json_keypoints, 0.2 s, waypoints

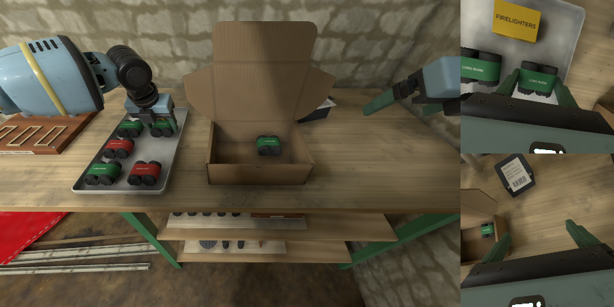R 547 -314 1004, 57 3 -82, 5 -100 0, 110. L 660 239 847, 27 1 -96, 4 -100 0, 68. Base. Head 3 46. Camera 228 4 1195, 69 4 -72, 5 -100 0
{"right": {"points": [478.9, -317.2, 1102.9, 544.0, -249.1, 1004.1, 550.6, -379.0, 1004.6]}, "left": {"points": [627.9, 237.9, 963.2, 661.6, 195.1, 847.6, 658.1, 282.7, 847.4]}, "base": [0.0, 0.0, 0.000], "head": [0.052, 0.811]}

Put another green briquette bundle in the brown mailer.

{"right": {"points": [478.4, -317.1, 1102.9, 543.5, -249.0, 1004.1, 550.2, -378.9, 1004.6]}, "left": {"points": [623.9, 237.3, 992.9, 657.7, 195.7, 877.4, 654.3, 280.6, 877.1]}, "base": [0.0, -0.1, 0.000], "head": [0.053, 0.812]}
